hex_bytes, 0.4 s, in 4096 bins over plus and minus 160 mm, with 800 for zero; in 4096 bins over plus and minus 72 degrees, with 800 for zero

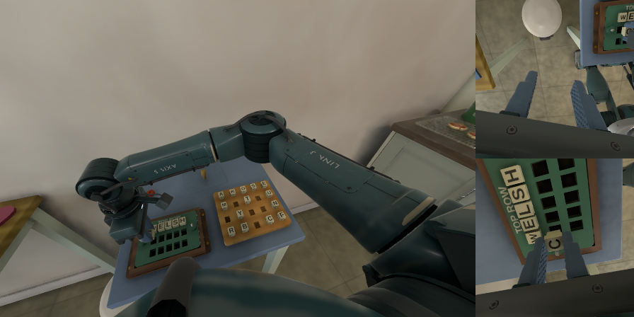R -237 422 190, 1 100 -1, 30 -1 -95, 21. L -411 215 117, -1 100 0, 100 1 -3, 44. Base. Camera 499, 0 65 76, 100 0 0

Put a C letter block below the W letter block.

7DF80285C800800800DD18008008008008008009A2800800800
